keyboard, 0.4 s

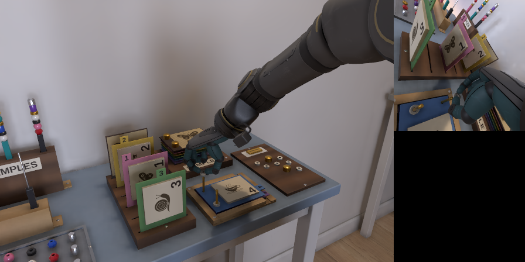R 6 339 546, 0 100 0, -93 0 37, 3, tips 15 27 90, 15 49 92, 5 38 54. Base. Camera 399, -1 40 92, 100 2 0

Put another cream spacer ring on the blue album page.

> f7 s3 x3
